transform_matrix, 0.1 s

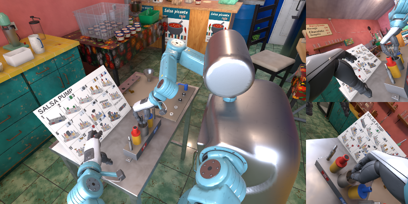R 434 -20 129, 4 0 -100, 99 15 4, 0, tips 15 37 124, 21 50 125, 4 54 126. L 488 193 176, 15 -62 -77, -64 53 -56, 96, tips 15 12 123, 21 -106 124, 4 -106 125. Base. Camera 153 509 730, 30 -71 -63, -93 -36 -3
right matrix: -0.147 0.988 0.039 0.434 0.989 0.147 0.001 -0.020 -0.005 0.039 -0.999 0.129; gripper: 0.000; thumb: 0.015 0.037 0.124; index: 0.021 0.050 0.125; middle: 0.004 0.054 0.126
left matrix: -0.753 -0.640 0.151 0.488 -0.575 0.529 -0.624 0.193 0.320 -0.557 -0.766 0.176; gripper: 0.096; thumb: 0.015 0.012 0.123; index: 0.021 -0.106 0.124; middle: 0.004 -0.106 0.125
base: 0.000 0.000 0.000

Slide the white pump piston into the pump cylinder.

right matrix: -0.147 0.988 0.039 0.434 0.989 0.147 0.000 -0.021 -0.005 0.038 -0.999 0.129; thumb: 0.013 0.046 0.121; index: 0.021 0.048 0.123; middle: 0.004 0.047 0.122
